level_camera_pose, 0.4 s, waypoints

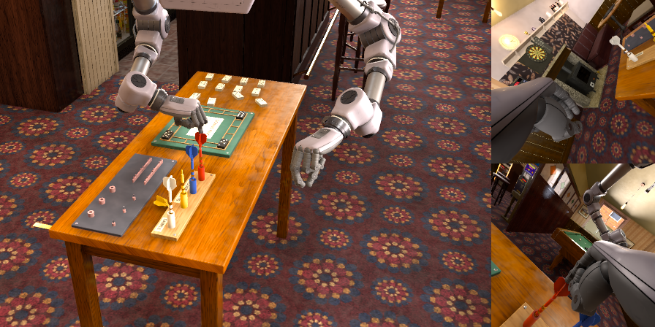R -117 763 1423, 40 92 0, 92 -40 -1, 0, tips 21 44 80, 21 49 125, 5 44 74, -11 40 67, -27 38 60. L 160 727 1110, -12 90 -41, 85 31 43, 12, tips 15 -33 124, 22 -61 125, 5 -60 125, -11 -40 66, -27 -38 59. Base. Camera 940, 1 52 85, 100 -2 0
R471691606540592500592460499000t500500500i500500500m500500500r500500500l500500500 L540682528488590459585531543012t500500500i500500500m500500500r500500500l500500500 B500500500

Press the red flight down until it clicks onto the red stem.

R471693606539592500592461499000i500497499 Li500501500
